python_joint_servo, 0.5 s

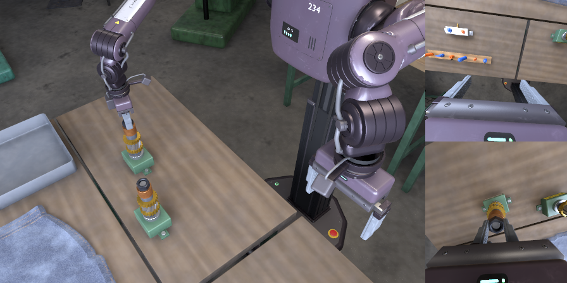R joints 95 41 -110 73 -75 8 137, 567 -298 200, 0 0 -100, 26 97 0, 31. L joints -20 140 15 93 -72 45 116, 475 409 447, 0 0 -100, 0 -100 0, 110. Torso joints 863. Base. Camera 847 573 993, -40 -57 -72, -79 61 -4
right.servo_j([1.656, 0.720, -1.927, 1.274, -1.301, 0.144, 2.397])
right.gripper.move(0.031)
left.servo_j([-0.353, 2.444, 0.261, 1.616, -1.264, 0.789, 2.026])
left.gripper.move(0.110)
torso.move(0.863)
base.move(0.000, 0.000, 0.000)

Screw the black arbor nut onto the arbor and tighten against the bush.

right.servo_j([1.636, 0.723, -1.883, 1.262, -1.330, 0.127, 2.829])
right.gripper.move(0.018)
left.servo_j([-0.352, 2.449, 0.261, 1.610, -1.268, 0.797, 2.020])
torso.move(0.861)
